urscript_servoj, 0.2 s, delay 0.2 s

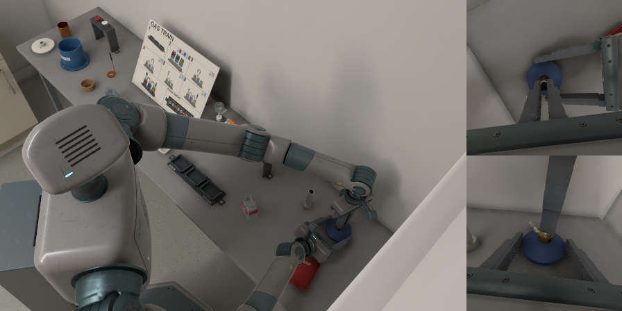R joints 29 0 -56 65 -25 -27 -125, 732 136 866, 81 42 -42, 46 -89 0, 89. L joints 57 12 -57 54 -131 89 145, 737 137 914, 0 0 -100, -93 -37 0, 12. Torso joints 902. Base. Camera 251 -471 2207, 10 58 -81, 99 -16 1
servoj([0.5061, 0.0015, -0.9806, 1.1267, -0.4301, -0.4677, -2.1884]) # right
rq_move(78) # right
servoj([0.9958, 0.2009, -0.9870, 0.9454, -2.2829, 1.5599, 2.5247]) # left
rq_move(231) # left
set_torso([0.902])
set_base([0.000, 0.000, 0.0000])

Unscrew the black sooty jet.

servoj([0.5081, 0.0038, -0.9858, 1.1288, -0.4190, -0.4731, -2.1919]) # right
rq_move(97) # right
servoj([0.9948, 0.2013, -0.9826, 0.9435, -2.2824, 1.5603, 2.5385]) # left
rq_move(201) # left
set_base([0.000, 0.000, -0.0003])
